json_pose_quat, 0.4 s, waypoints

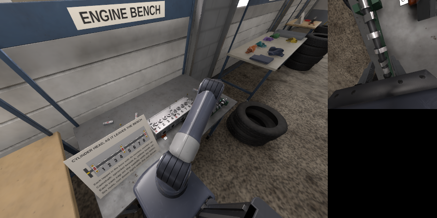R 213 -602 100, -21 0 -98, 98 3 -21, 47. Base. Head -40 48. Camera 1 100 778, 51 -43 -74, -65 -76 0
{"arm": {"position": [0.213, -0.602, 0.100], "rotation": [0.075, -0.694, -0.712, 0.073], "gripper": 0.047}, "base": [0.000, 0.000, 0.000], "head": [-0.704, 0.837]}

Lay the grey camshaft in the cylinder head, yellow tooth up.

{"arm": {"position": [0.211, -0.602, 0.090], "rotation": [0.069, -0.696, -0.711, 0.072]}, "head": [-0.701, 0.837]}
